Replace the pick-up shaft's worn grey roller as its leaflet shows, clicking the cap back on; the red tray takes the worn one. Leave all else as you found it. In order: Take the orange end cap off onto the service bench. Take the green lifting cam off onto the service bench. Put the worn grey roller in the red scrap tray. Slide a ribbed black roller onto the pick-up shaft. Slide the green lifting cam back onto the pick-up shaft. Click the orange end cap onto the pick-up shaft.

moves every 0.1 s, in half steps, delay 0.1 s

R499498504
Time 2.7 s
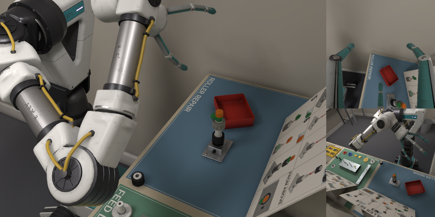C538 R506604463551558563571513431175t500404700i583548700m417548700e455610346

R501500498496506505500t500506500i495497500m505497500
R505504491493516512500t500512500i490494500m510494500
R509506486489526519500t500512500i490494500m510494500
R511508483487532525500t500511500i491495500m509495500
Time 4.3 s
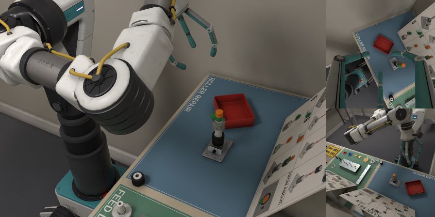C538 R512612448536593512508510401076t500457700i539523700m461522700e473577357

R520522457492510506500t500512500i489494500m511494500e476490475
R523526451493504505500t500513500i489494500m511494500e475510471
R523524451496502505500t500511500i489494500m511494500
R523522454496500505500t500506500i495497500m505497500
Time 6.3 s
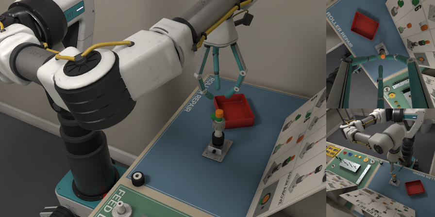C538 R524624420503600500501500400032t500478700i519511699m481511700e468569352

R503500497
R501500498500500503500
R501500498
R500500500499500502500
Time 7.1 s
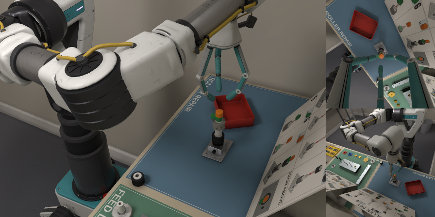C538 R525624419500600500501500400032t500478700i519511699m481511700e468569353

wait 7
R499496504
hold
hold
hold
hold
hold
hold
R497498503
hold
hold
hold
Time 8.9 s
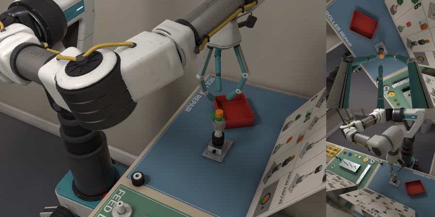C538 R525624419500600500501500400032t500478700i519511699m481511700e468569353

R499512502499500502500
R498526499
R497540497
R497544497
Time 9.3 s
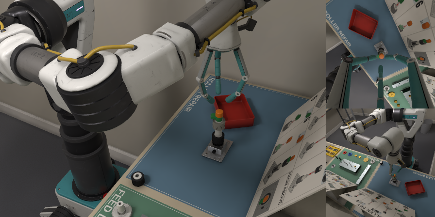C538 R525627418500600500501500400032t500478700i519511699m481511700e468570353

R497546500
R499544502
R500540503
R499532502
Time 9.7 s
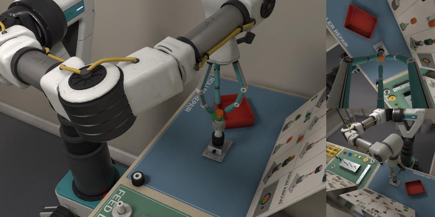C538 R525635418500600500501500400032t500478700i519511699m481511700e468574351

R497520503
hold
hold
Rt500503500i498499500m503498500
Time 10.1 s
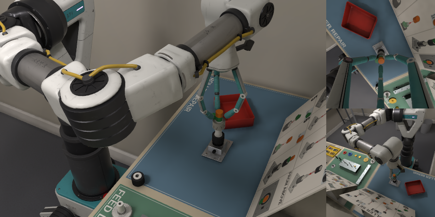C538 R525638418500600500501500400032t500478700i519511699m481511700e467576351

R500498503t500505500i496498500m505497500
Rt500505500
Rt500505500i496498500m505497500
Rt500505500i496498500m505497500
Rt500505500i496498500m505497500
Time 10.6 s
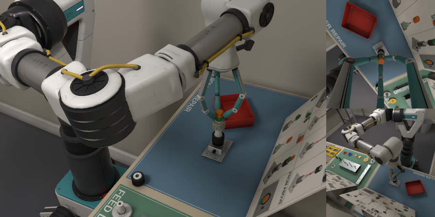C538 R525638418500600500501500400021t500484700i516509699m486508700e468576351

Rt500505500i501500500m501499500
Rt500503499i496498499m505497498
Rt500507497i490494496m511494495
Rt500510495i484491494m515491493
Rt500508497i488493496m512493495
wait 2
Rt500513495i482490492m518489492
R497494503t500520492i474486488m526485487
R497490503i473486488m527484487
R497488503t500520492i472487488
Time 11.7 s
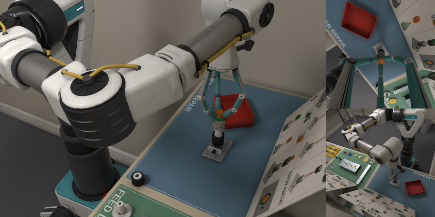C538 R525639418500600500501500400013t500488699i514507699m489507699e468576351

R499484502t500523490i468485485m530481484
R499482502t500524490i467484484m533480482
R500486503i466483484m534479482
R500484503t500521492i469484485m531481484
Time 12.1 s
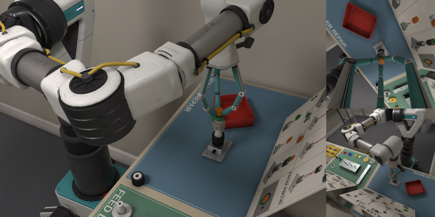C538 R525637418500600500501500400012t500490698i513507699m489507699e467576351

R499480504t500519493i471486487m528482486
R497480503t500517494i474488489m526483487
R499484502t500512497i480489492m522491491
R499492502t500508498i487487494m521498493
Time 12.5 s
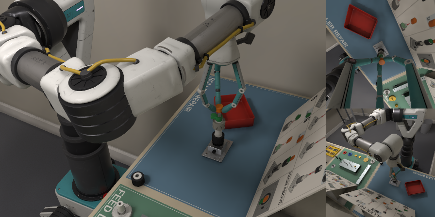C538 R525634418500600500501500400011t500491697i510511699m488502699e468574351

Rt500507498i490486495m521501494
Rt500506498i492487496m519502495
Rt500505499i490492496m514499496
Rt500503499i487497496m510495496
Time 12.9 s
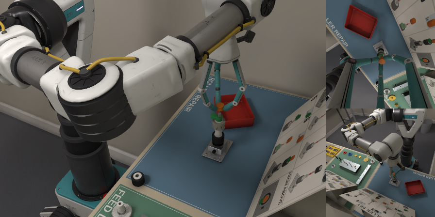C538 R525633418500600500501500400013t500490698i516506700m491508699e468574351

R495492506t500504499i482498495m508493496
R485482511i481498494m509493496
R462476523m510495496
R435482537i485494495m513497496
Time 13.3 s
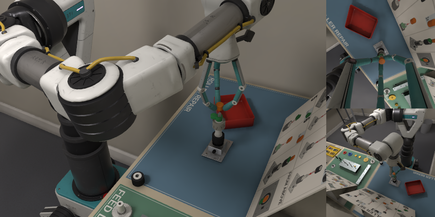C538 R524632418500600500501500400013t500489699i514508700m490506699e468573351

R412500549
R401526556i487492495
R407554552e493526489
R419580544e495538491
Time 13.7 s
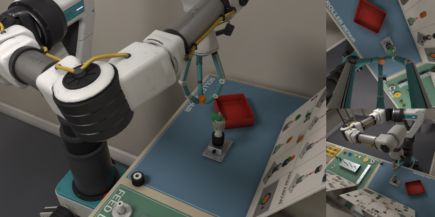C538 R512632425500600500501500400013t500489699i514509699m489506699e466573350

R438602534
R455616525
R472618518
R481614513i485493495m514498496
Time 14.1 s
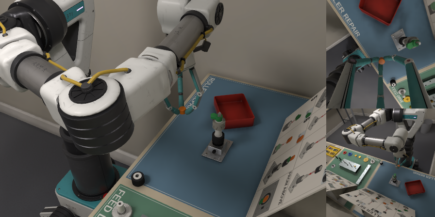C538 R500647431500600499501499400013t500489699i514508699m489506699e467581350

R488598508
R493574505
R497552503
R499536502
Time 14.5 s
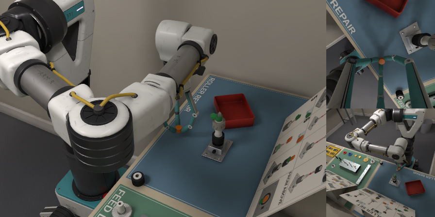C538 R498665432500600500501500400013t500489699i514508699m490507700e466591350

R499524502t500502500i492497498m507499498
Rt500499500i499500500m500499500
Ri501500500m499500500
Rt500498500i501501500m499501500
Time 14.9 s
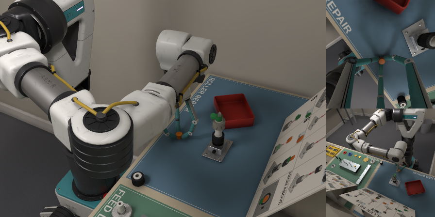C538 R497670432500600500501500400014t500489699i515508700m489507700e466593350

R500502503t500498500i502501500m498502500
Rt500497500i503502500m498503500
Rt500492500i507504500m492506500
R499500502i508505500m491506500
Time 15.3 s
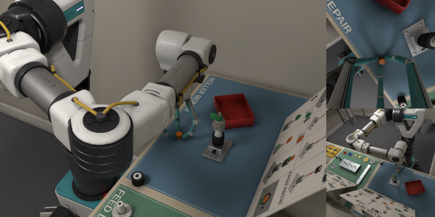C538 R497670432500600500501500400018t500486699i516509699m488507699e466594350

Ri508505500m491505500
Rm494503500
Rt500499501i501501501m498501501
Ri498499501m501499501
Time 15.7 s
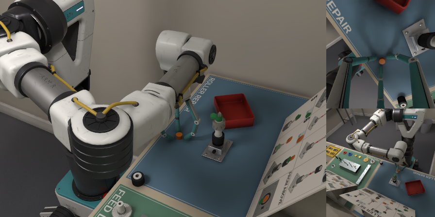C538 R497670432500600500501500400035t500479699i523514699m479513699e466594350

Ri497498501m503498501
Rt500499500i496498500
Rt500503499i496498499m505497499
Rt500507498i491495497m510494497
R500498503t500499500i499499500m501500500
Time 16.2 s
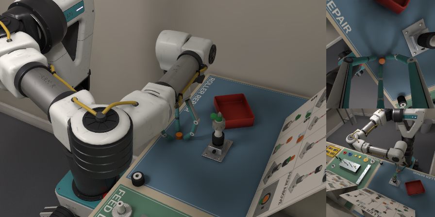C538 R497670432500600500501500400032t500479700i520512699m480512700e466593350

R500482503m497502501
R500460503t500493501
R502430501t500498500
R504406501
